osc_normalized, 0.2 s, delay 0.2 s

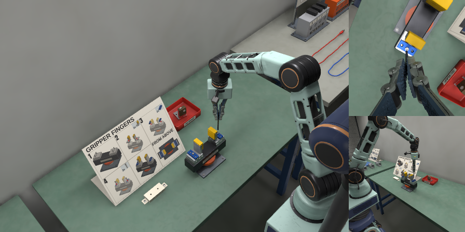R 536 -73 257, 0 1 -100, 70 72 0, 4. Base. Camera -176 749 1426, 53 -43 -73, -68 -73 -6

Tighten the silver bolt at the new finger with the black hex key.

[0.003, 0.002, -0.022, 0.002, 0.005, 0.253, 1.00, 0.000, 0.000, 0.000]
